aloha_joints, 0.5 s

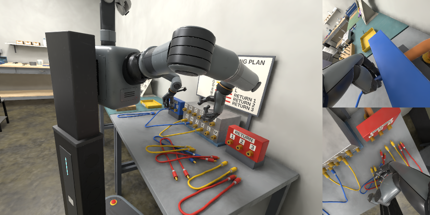R joints 96 145 -115 121 -62 79 -97, 302 -370 1057, 10 86 -49, -6 -49 -87, 48, tips 17 14 123, 26 79 124, 6 79 125, -13 40 67. L joints 94 18 -107 49 -89 84 -60, 615 28 903, -10 -11 -99, -32 -94 14, 9, tips 16 -32 123, 24 -57 126, 6 -57 124, -13 -42 57. Torso joints 685. Base. Camera -398 -627 1279, 77 56 -30, 60 -80 8
[1.635, 0.311, -1.868, 0.861, -1.546, 1.461, -1.051, 0.09, 0.016, -0.032, 0.123, 0.024, -0.057, 0.126, 0.006, -0.057, 0.124, -0.013, -0.042, 0.057, 1.677, 2.534, -2.004, 2.108, -1.090, 1.381, -1.691, 0.50, 0.017, 0.014, 0.123, 0.026, 0.079, 0.124, 0.006, 0.079, 0.125, -0.013, 0.040, 0.067, 0.685, 0.000, 0.000, 0.000]

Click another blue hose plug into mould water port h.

[1.614, 0.291, -1.844, 0.788, -1.526, 1.445, -1.108, 0.00, 0.021, -0.065, 0.108, 0.022, -0.034, 0.116, 0.006, -0.042, 0.116, -0.013, -0.041, 0.057, 1.677, 2.527, -2.010, 2.097, -1.087, 1.380, -1.698, 0.50, 0.017, 0.014, 0.123, 0.026, 0.079, 0.124, 0.006, 0.079, 0.125, -0.013, 0.040, 0.066, 0.685, 0.000, 0.000, 0.000]
